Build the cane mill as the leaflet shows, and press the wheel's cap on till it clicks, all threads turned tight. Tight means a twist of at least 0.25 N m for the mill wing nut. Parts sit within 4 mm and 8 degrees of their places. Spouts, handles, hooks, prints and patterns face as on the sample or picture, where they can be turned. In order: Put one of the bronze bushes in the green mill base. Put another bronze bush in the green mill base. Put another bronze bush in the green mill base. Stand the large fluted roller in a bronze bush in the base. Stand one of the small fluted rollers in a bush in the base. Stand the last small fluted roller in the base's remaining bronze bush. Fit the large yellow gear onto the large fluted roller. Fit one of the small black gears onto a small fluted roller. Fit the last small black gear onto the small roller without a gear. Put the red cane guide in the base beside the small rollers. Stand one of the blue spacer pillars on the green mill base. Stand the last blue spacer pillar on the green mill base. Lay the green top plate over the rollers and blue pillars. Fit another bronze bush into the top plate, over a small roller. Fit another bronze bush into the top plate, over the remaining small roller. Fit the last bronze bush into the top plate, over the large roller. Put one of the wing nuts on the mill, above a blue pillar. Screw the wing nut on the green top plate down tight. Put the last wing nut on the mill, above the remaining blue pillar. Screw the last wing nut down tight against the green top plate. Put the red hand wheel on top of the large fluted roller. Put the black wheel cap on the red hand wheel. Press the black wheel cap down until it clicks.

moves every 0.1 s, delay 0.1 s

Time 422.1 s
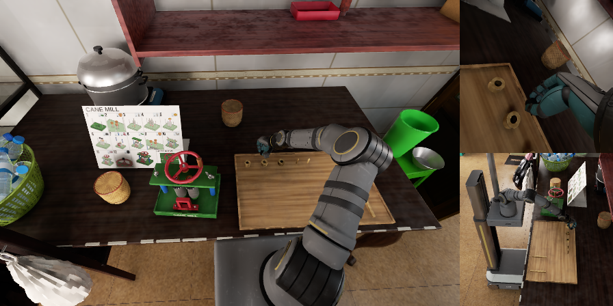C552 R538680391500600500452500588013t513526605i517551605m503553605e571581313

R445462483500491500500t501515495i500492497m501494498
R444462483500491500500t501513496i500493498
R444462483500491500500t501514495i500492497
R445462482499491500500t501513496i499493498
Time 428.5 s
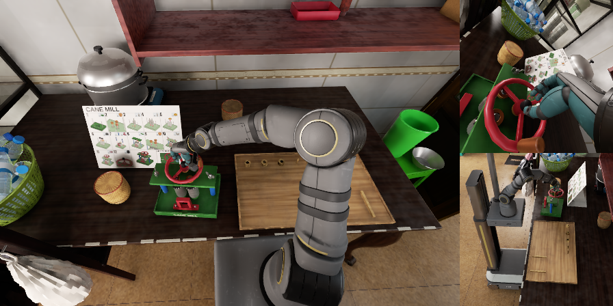C552 R463647353492600504411491544024t513521605i518557605m503557605e546561304

R501502501m500495500
Rt500506500i500495500m500495500
R500501501t500506500i500495500m500495500
R500502500i500495500m500495500
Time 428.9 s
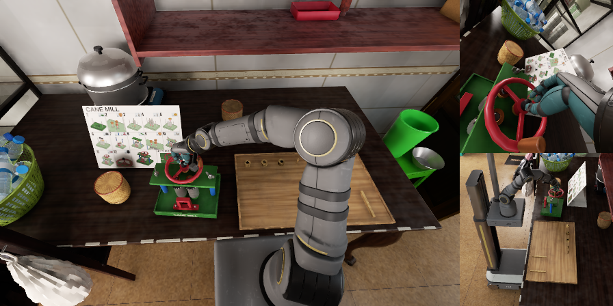C552 R463648353492600504411491544011t513528605i518552605m503552605e546562304

R500504500t500505498i500497499m500498499
R501507500t501513495i499492497m500495498
R501510500t499500500i500499500m500499500
R501513500t499500500i500502501m501500500
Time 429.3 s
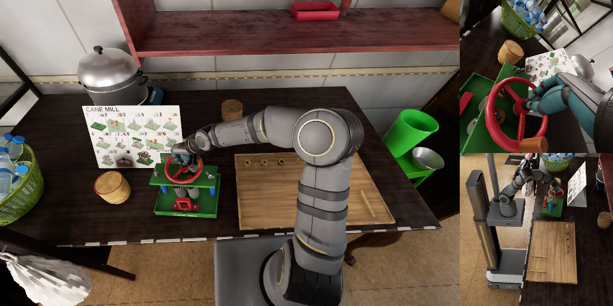C552 R463649354492600504411491544002t513533604i518546604m503548605e545562305

R500517500t500505499i500499500m501498500
R500520500t500506498
R500520500
R500519500
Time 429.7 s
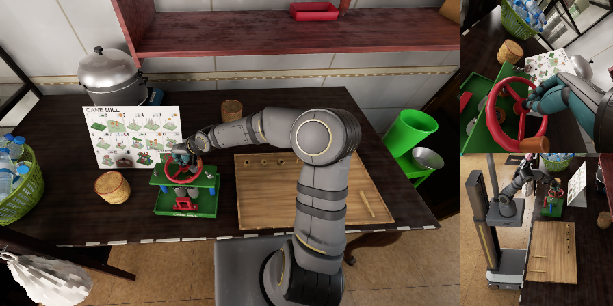C552 R458649356492599506411490544003t513532604i518547605m504549605e539562308

R500513500
R500505500m500498500
R500500500
R500495500
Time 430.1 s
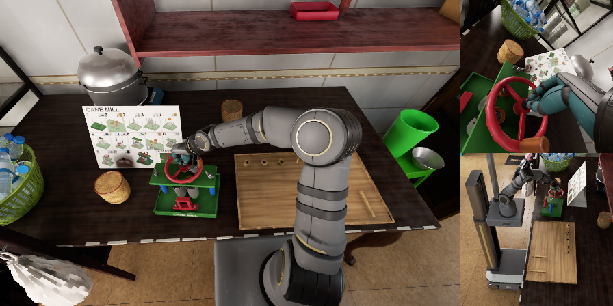C552 R458649356492600505411491544003t513532604i518547605m503549605e540562307

R500494500
hold
Rt500496502i500501501m500500501
hold
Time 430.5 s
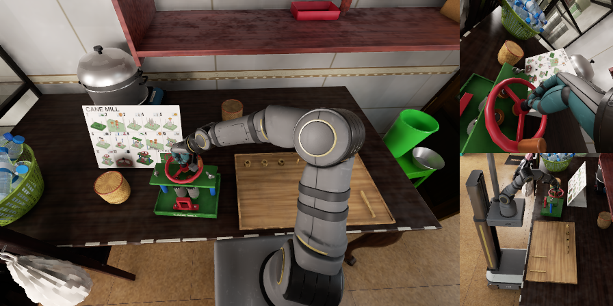C552 R463648353492600504411491544000t513536603i518546604m504547605e545561304

Rt500496501
R501500500
hold
R501499500t500499500i500501500
R501496500t500493500i500507500m500506500
R500491500t500491500i500509500m500508500
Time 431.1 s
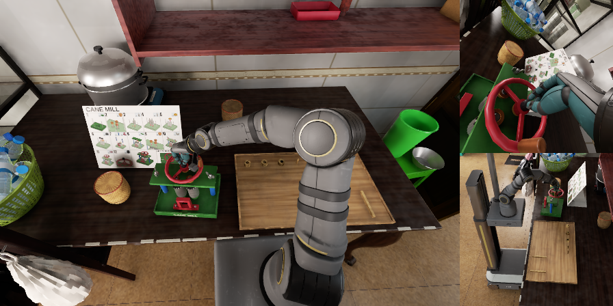C552 R463648353492600504411491544005t513531604i518548605m504548606e545561304

R500484501
R500477501
R501476500
R501478500
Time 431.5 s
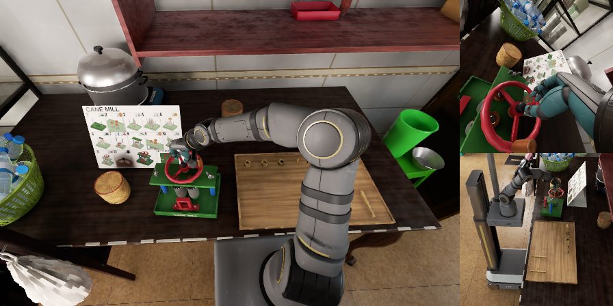C552 R463641353492600504411491544020t513523604i518556605m503555606e547560302

R501486500
R501493500
hold
hold
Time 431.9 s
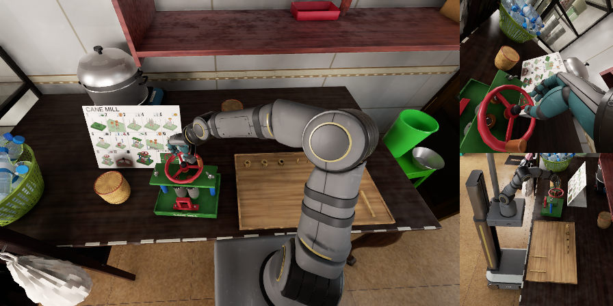C552 R463638353492600504411491544020t513523604i518556605m503555606e547559300

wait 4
R496495496t500495500i500505500m500506499
R489490491t500489500i500511500m500511499
R478480481t500484500i500516500m500516500
R469473472t500482500i500518500m500518500
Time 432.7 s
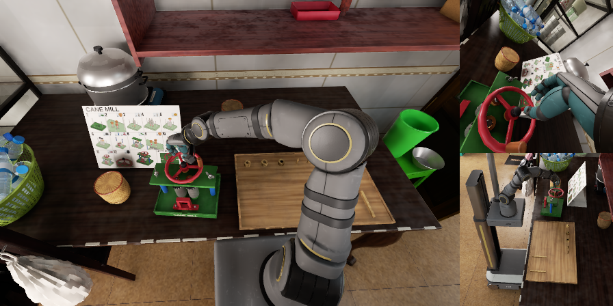C552 R461637352492600504411491544028t513519604i518560605m503560605e546558299

R462466465t500481500i500518500m500519500
R458463462t500484500i500515500m500515500
R457462462
R460464464
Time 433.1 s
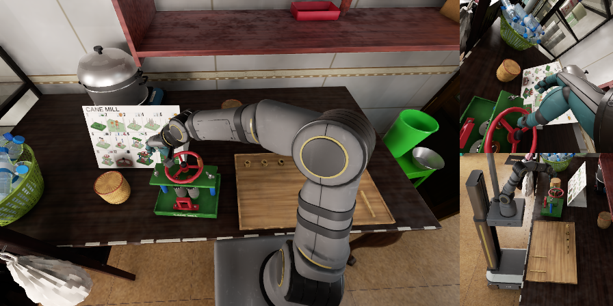C552 R448625340493600504411492544075t513496605i518584606m503583605e538553290

R468471471
R477479479
R488488489
R495494495
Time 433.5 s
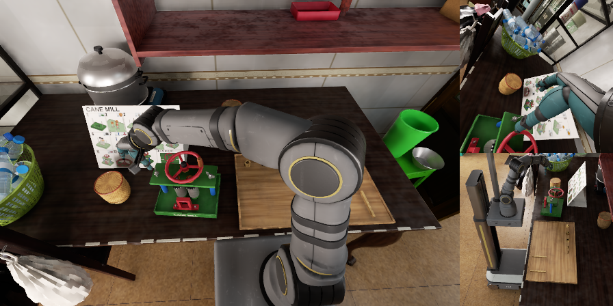C552 R437616331493600504411491544080t513493604i518586605m503585605e533551286

hold
hold
hold
hold
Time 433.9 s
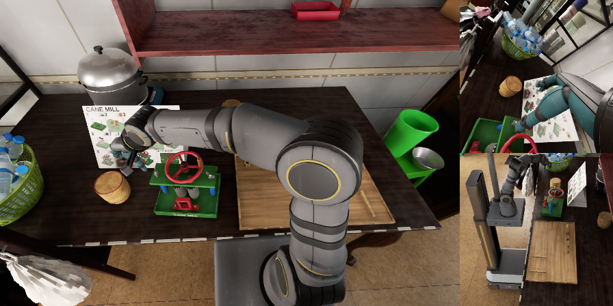C552 R437615330492600504411491544080t513493604i518586605m503585605e533551285

hold
hold
hold
hold
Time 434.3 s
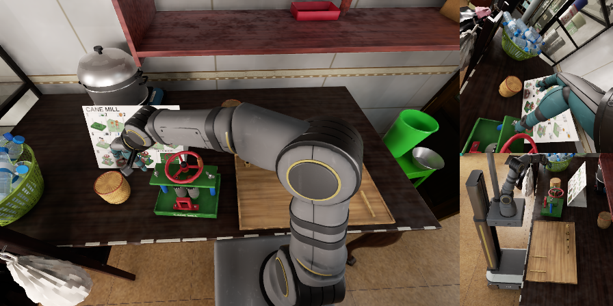C552 R437615330492600504411491544080t513493604i518586605m503585605e533551285

hold
hold
hold
hold
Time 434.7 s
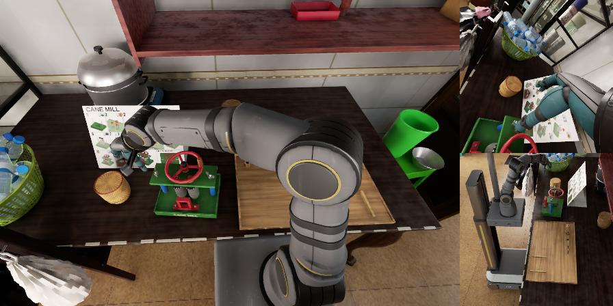C552 R437615330492600504411491544080t513493604i518586605m503585605e533551285

done
